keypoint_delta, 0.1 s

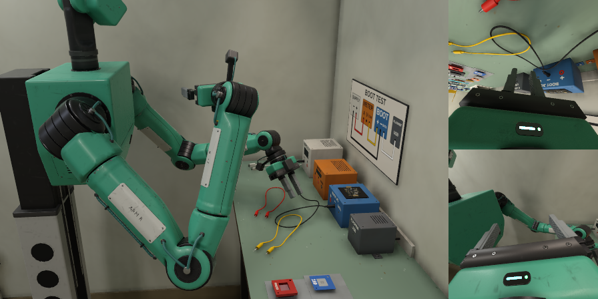R -51 211 1038, -37 7 93, 93 1 37, 110. L 235 616 1231, 42 77 -48, 77 -3 63, 28. Base. Camera 1530, -1 34 94, 100 2 0

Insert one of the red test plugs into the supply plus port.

R500500500500500500500500500 L491501510483500479475500492 B500500500
